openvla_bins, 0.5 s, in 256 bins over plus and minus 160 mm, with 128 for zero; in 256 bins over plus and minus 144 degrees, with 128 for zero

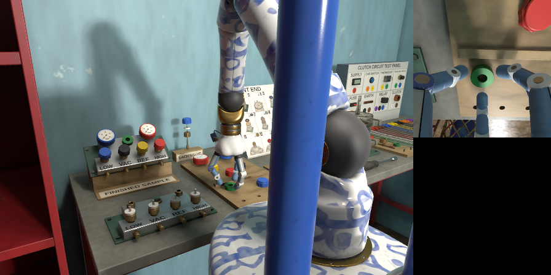R 72 130 894, 2 96 28, 100 -2 2, 46, tips 0 -31 146, 26 15 147, -27 16 147. Base. Camera 407, -1 -96 -29

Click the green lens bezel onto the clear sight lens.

128 134 130 128 128 128 76 128 130 128 126 127 128 130 126 128 128 128 128
